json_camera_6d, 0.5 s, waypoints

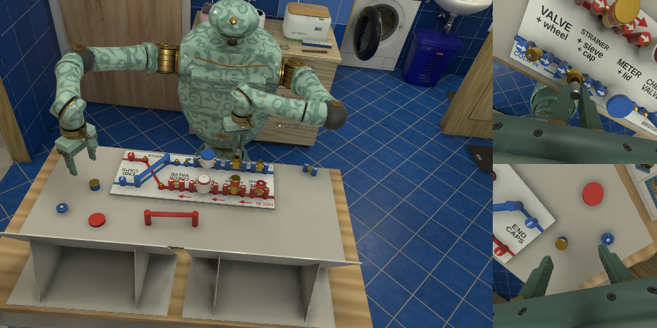R -494 -1 1201, -10 72 69, -44 59 -68, 69. L -30 -60 1394, -10 73 68, -95 12 -27, 14. Base. Camera 1045, 11 -72 -68
{"right": {"position": [-0.494, -0.001, 1.201], "rotation": [0.891, 0.371, -0.263, -0.444, 0.586, -0.678], "gripper": 0.069}, "left": {"position": [-0.030, -0.060, 1.394], "rotation": [0.284, 0.675, -0.681, -0.954, 0.123, -0.275], "gripper": 0.014}, "base": [0.000, 0.000, 0.000]}

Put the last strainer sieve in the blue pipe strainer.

{"right": {"position": [-0.495, -0.001, 1.201], "rotation": [0.897, 0.364, -0.251, -0.431, 0.589, -0.683], "gripper": 0.069}, "left": {"position": [-0.031, -0.056, 1.399], "rotation": [0.284, 0.675, -0.681, -0.954, 0.124, -0.275], "gripper": 0.000}, "base": [0.000, 0.001, 0.000]}
